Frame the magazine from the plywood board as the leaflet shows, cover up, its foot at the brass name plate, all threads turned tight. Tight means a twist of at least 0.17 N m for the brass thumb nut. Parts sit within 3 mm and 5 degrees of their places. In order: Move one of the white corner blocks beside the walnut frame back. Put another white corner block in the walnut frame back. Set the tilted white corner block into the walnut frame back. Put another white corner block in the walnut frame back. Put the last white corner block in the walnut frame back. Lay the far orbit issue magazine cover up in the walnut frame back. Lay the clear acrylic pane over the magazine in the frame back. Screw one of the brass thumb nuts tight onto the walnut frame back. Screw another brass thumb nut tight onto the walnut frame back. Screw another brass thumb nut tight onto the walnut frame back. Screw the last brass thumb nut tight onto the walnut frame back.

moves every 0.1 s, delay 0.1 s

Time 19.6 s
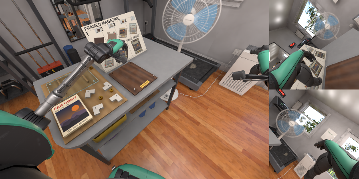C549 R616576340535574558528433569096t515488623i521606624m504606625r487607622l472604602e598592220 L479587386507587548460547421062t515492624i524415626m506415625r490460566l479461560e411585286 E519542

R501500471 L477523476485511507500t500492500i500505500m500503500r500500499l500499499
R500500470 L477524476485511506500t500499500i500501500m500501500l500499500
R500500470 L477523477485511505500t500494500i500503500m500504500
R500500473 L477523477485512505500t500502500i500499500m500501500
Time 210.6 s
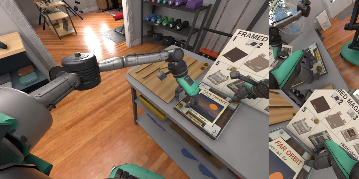C549 R620614329502600501567498574019t530523627i523557626m506556622r490540566l479539560e610579225 L553611325500600499427501568034t515478625i524429625m507428625r490460566l478461560e460555316 E519542

R498514497498519502500m501504505
R498514497498519502500t495505498m501504505
R498514497498520502500t496505498m500503505
R498515497498520502500t496505498m500503505
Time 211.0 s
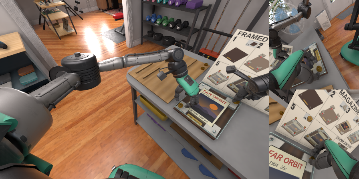C549 R620614329501600502584498554009t517533625i523557626m507557623r490540566l479539560e607581230 L553611325500600499427501568034t515478625i524429625m507428625r490460566l478461560e460555317 E519542

R498516497498519502500m500502505
R498516496498519502500e490503513
R498517496498519502500
R498517496498520503500t501500500m499501504
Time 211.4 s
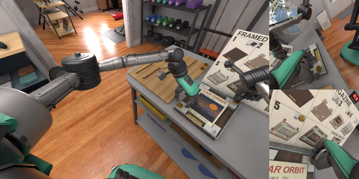C549 R620613329502600502596498527006t513537624i523557626m507559626r490540566l479539560e602582238 L553611325500600499427501568034t515478625i524429625m507428625r490460566l478461560e460555316 E519542

R498517496498520503500
R497517496498520502500t502500500m499500502
R497517496498519502500t501499501m499499502
R496517495498519503500
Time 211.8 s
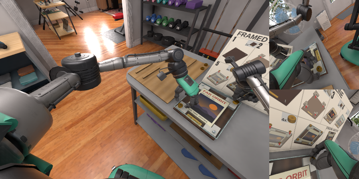C549 R620613330502600502600498504007t514537624i523557626m507560626r490540566l479539560e598582243 L553611325500600499427501568034t515478625i524429625m507428625r490460566l478461560e460555316 E519542

R496517495497516503500m498498501
Rm498497501
Rm498496501
R496517494m498495501
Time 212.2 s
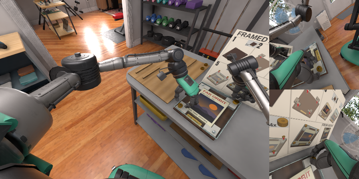C549 R620613330502600502599498485008t515536625i523557626m507561626r490540566l479539560e595581249 L553611325500600499427501569034t515478625i524429625m507428625r490460566l478461560e460555316 E519542

Rm498494501
Rm498494500
Rm498493500
R496513495t500495500i500505500m498498500
R497507498t500490499i500511499m497505500
R498500499t500487500i500513500m497511500
R499493499m498511500
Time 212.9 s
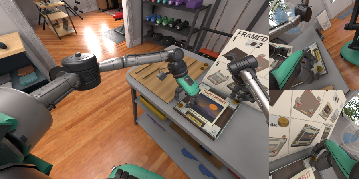C549 R620613330501600500599499485020t515529624i523565625m505563625r490540566l479539560e594581249 L553611325500600499427501568034t515478625i524429625m507428625r490460566l478461560e460555316 E519542

R501483500501501501500m500508500
R501477500m502502500
R500477500m502499500
R500481500
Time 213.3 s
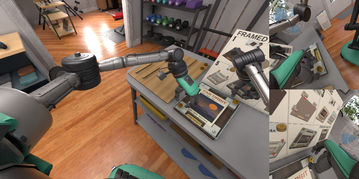C549 R620607330500600500599500484035t514522625i523571626m505572626r490540566l479539560e595579250 L553611325500600499427501568034t515478625i524429625m507428625r490460566l478461560e460555316 E519542

R497482505501499500500e514482503
R496482507501498499500e534458500
R502488498499501500500e540449495
R506497491e525467494
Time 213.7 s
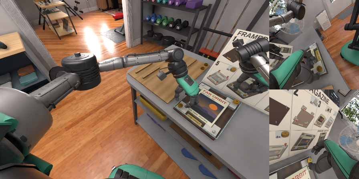C549 R618599332501600501599499486035t514522625i523571626m506571626r490540566l479539560e601571252 L553611325500600499427501569034t515478625i524429625m507428625r490460566l478461560e460555316 E519542

R503501494e509489496
hold
hold
hold
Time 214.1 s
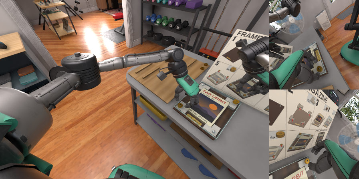C549 R620599330500600500599500484035t514522625i523571626m506571626r490540566l479539560e607563250 L553611325500600499427501568034t515478625i524429625m507428625r490460566l478461560e460555316 E519542

Re503494500
hold
hold
hold
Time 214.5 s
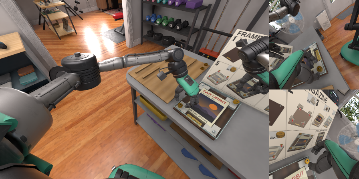C549 R620599330500600500599500484035t514522625i523571626m506571626r490540566l479539560e608561250 L553611325500600499427501569034t515478625i524429625m507428625r490460566l478461560e460555316 E519542

R500500498 L492491504
R499499497 L484482508
R498499495 L474478513
R498499495 L468480515e474489504
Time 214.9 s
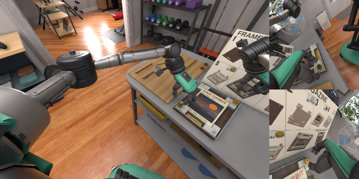C549 R619599329500600500599500484035t514522625i523571626m506571626r490540566l479539560e608561249 L549606327500600500427501568034t515477625i524429625m507428625r490460566l478461560e456553317 E519542

R499499495 L467481517
R499498496 L471482515
L482490509
hold
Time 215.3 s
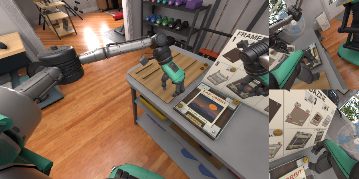C549 R619599327500600500599500484035t514522625i523571626m506571626r490540566l479539560e609562248 L536599333501600500427501568034t515477625i524429625m507428625r490460566l478461560e446550318 E519542

R500500499 L499500500
hold
hold
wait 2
L500499499
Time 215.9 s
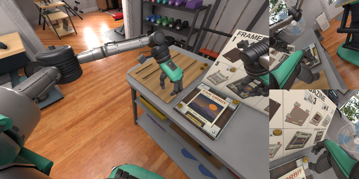C549 R619599327500600500599500484035t514522625i523571626m506571626r490540566l479539560e610562248 L536599334500600499427501568034t515477625i524429625m507428625r490460566l478461560e445550318 E519542

L500499498
hold
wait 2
B501501500
B504503502
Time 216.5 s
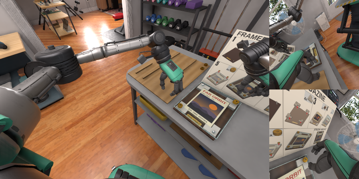C549 R619599327500600500599500484035t514522625i523571626m506571626r490540566l479539560e610562248 L536599333500600499427501568034t515477625i524429625m507428625r490460566l478461560e445550318 E519542

B509508505
B515513508
B521519510
B526523512
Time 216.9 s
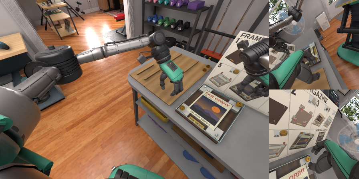C549 R619599327500600500599500484035t514522625i523571626m506571626r490540566l479539560e609562249 L535598333500600500427500568034t515477625i524429625m507428625r490460566l478461560e444550319 E519542

B530527515
B533529517
B536532518
B538534519
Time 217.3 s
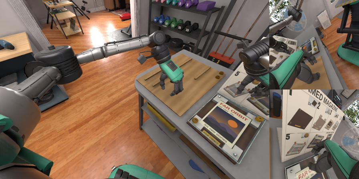C549 R619599327500600500599500484035t514522625i523571626m506571626r490540566l479539560e609562248 L535599333500600499427501568034t515477625i524429625m507428625r490460566l478461560e444550318 E519542

B539535520
B538535519
B538534519
B536532518
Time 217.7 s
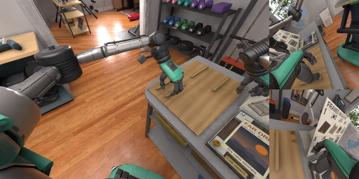C549 R619599327500600500599500484035t514522625i523571626m506571626r490540566l479539560e610562247 L536599333500600499427501568034t515477625i524429625m507428625r490460566l478461560e445549318 E519542

B533529517
B529527515
B526523513
B521518510
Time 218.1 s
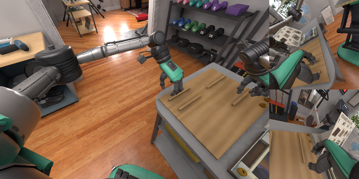C549 R619599327500600500599500484035t514522625i523571626m506571626r490540566l479539560e610562247 L536599333500600499427501568034t515477625i524429625m507428625r490460566l478461560e445549318 E519542

B516513508
B510509505
hold
hold
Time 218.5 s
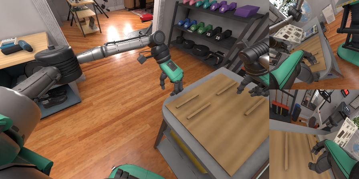C549 R619599327500600500599500484035t514522625i523571626m506571626r490540566l479539560e610562247 L536599333500600499427501568034t515477625i524429625m507428625r490460566l478461560e445549318 E519542

hold
hold
hold
hold
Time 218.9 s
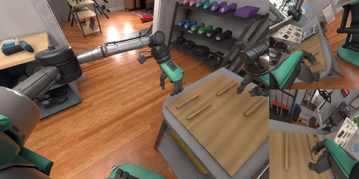C549 R619599327500600500599500484035t514522625i523571626m506571626r490540566l479539560e609562248 L536598333500600499427501568034t515477625i524429625m507428625r490460566l478461560e444550319 E519542

hold
hold
E497500
E481500
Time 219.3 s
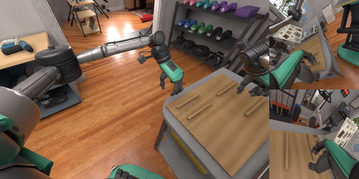C549 R619599327500600500599500484035t514522625i523571626m506571626r490540566l479539560e610562248 L536599333500600499427501568034t515477625i524429625m507428625r490460566l478461560e445550318 E519542

E451499
E416498
E385498
E366497
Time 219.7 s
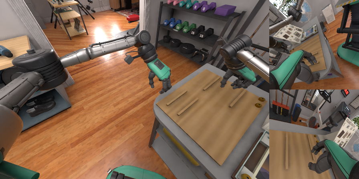C549 R603599344500600500600500499035t514522625i523571626m506571626r490540566l479539560e606562264 L520599337500600499418501557034t515477625i524429625m507428625r490460566l478461560e432549309 E511542

E361497
E373498
E399498
E436499
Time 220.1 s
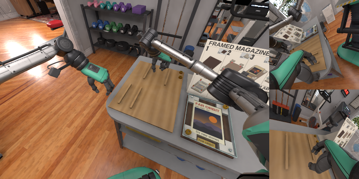C548 R528599380500600500586500551035t514522625i523571626m506571626r490540566l479539560e572562313 L461599331501600500400501505034t515477625i524429625m507428625r490460566l478461560e401550261 E479541

hold
hold
hold
hold
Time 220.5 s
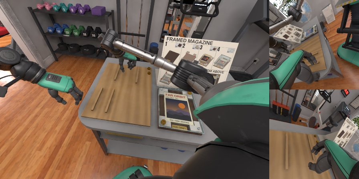C547 R495600382500600500573500569035t514522625i523571626m506571626r490540566l479539560e553562327 L440599320501600500401501484034t515477625i524429625m507428625r490460566l478461560e396550238 E466541

hold
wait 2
Le502510500
Le506520500
Le509526500
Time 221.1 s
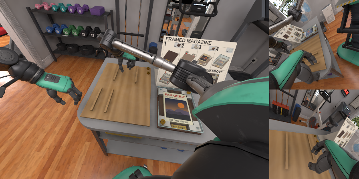C547 R495599382500600500572500569035t514522625i523571626m506571626r490540566l479539560e552562327 L439599319501600500401501483034t515477625i524429625m507428625r490460566l478461560e397551238 E466541

Le511526501
L500500500e512527502
Le514526502
Le516525503
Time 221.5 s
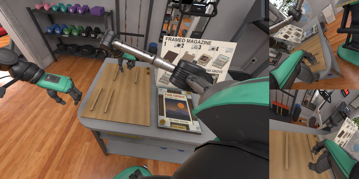C547 R494600382500600500572500569035t514522625i523571626m506571626r490540566l479539560e552562327 L439599319501600500401501483034t515477625i524429625m507428625r490460566l478461560e401562238 E466541

Le517523503
hold
Le506507501
hold
